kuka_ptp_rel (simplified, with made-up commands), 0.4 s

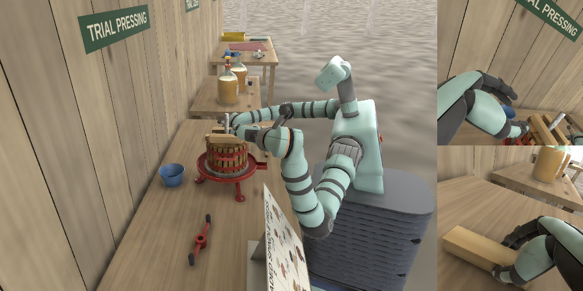R joints 91 33 -65 52 57 -90 155, 794 -193 26, 48 15 -87, 31 -95 0, 25, tips 12 16 104, 21 53 106, 6 54 105. L joints 22 75 69 100 143 -109 101, 416 453 431, 33 -89 -31, -94 -35 0, 34, tips 13 -15 105, 20 -62 105, 6 -63 105. Torso joints 99. Base. Camera 160 1216 816, 36 -80 -48, -91 -41 -2

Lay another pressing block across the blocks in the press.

R: PTP_REL {A1 2.15, A2 5.34, A3 1.66, A4 11.29, A5 5.81, A6 -7.21, A7 0.83}
R: GRIP(10.1)
L: PTP_REL {A1 0.00, A2 0.34, A3 0.28, A4 -0.17, A5 0.21, A6 -0.07, A7 0.16}
SET_torso({t1 -1.5})
